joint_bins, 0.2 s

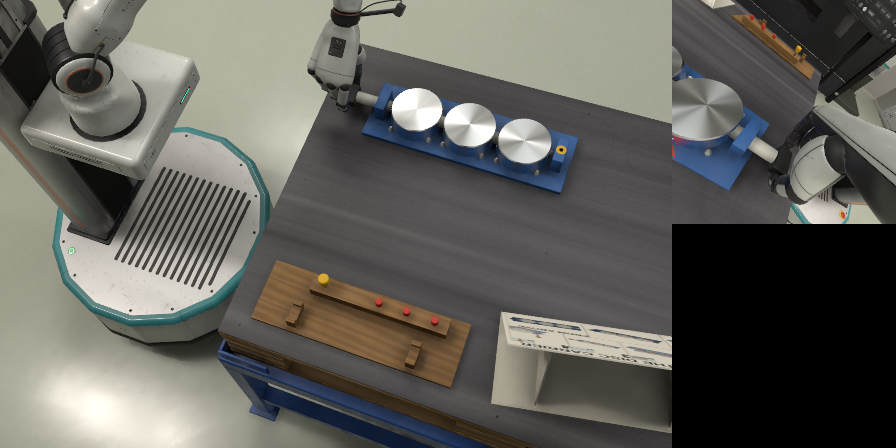R joints -43 44 93 -47 80 125, 508 289 195, 0 9 -100, -1 -100 -9, 26, tips 21 35 176, 21 100 178, 9 64 89, -14 61 79, -31 59 72. Torso joints 439. Base. Camera 995 -690 1748, -23 38 -90, 93 36 -9

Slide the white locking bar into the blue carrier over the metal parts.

132 134 116 125 133 120 20 128 128 128 128 128 128 128 128 128 128 128 128 128 128 128 128 128 128 128
